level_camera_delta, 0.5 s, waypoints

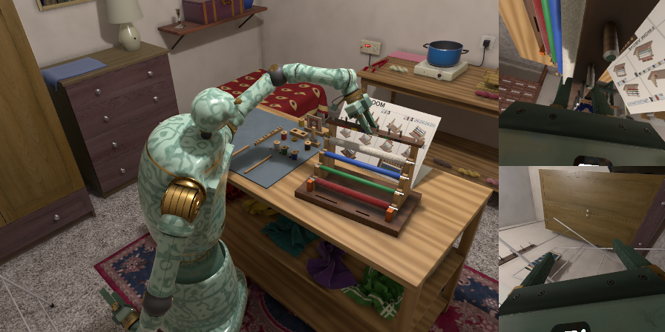R -607 1161 912, -69 -41 60, -4 85 53, 110. L 405 711 1252, 46 81 -36, 62 0 79, 35. Base. Camera 1767, -4 56 83, 100 7 0

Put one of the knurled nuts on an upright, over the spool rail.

R500500500500500499500 L500502500500499501513
